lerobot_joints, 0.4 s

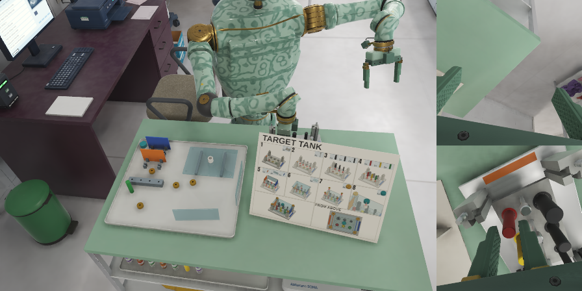R joints 78 11 -69 87 116 -131 53, 495 -21 91, 0 0 -100, -90 44 0, 24. L joints 135 85 -110 127 119 -102 74, 428 378 231, 38 0 -92, 0 100 0, 110. Torso joints 306. Base. Camera 1342 -380 1056, -68 9 -73, 21 97 -8
{"right_j1.pos": 78.3, "right_j2.pos": 11.1, "right_j3.pos": -69.4, "right_j4.pos": 86.6, "right_j5.pos": 116.3, "right_j6.pos": -131.1, "right_j7.pos": 52.8, "right_grip.pos": 22, "left_j1.pos": 135.3, "left_j2.pos": 84.8, "left_j3.pos": -110.1, "left_j4.pos": 127.2, "left_j5.pos": 119.2, "left_j6.pos": -101.8, "left_j7.pos": 74.2, "left_grip.pos": 100, "t1.pos": 306.4, "forward.pos": 0.0, "left.pos": 0.0, "turn_left.pos": 0.0}

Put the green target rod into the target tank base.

{"right_j1.pos": 84.1, "right_j2.pos": 16.5, "right_j3.pos": -70.0, "right_j4.pos": 93.1, "right_j5.pos": 126.2, "right_j6.pos": -134.2, "right_j7.pos": 57.9, "right_grip.pos": 28, "left_j1.pos": 135.2, "left_j2.pos": 84.8, "left_j3.pos": -110.1, "left_j4.pos": 127.3, "left_j5.pos": 119.1, "left_j6.pos": -101.7, "left_j7.pos": 74.2, "left_grip.pos": 100, "t1.pos": 307.0, "forward.pos": 0.0, "left.pos": 0.0, "turn_left.pos": 0.0}
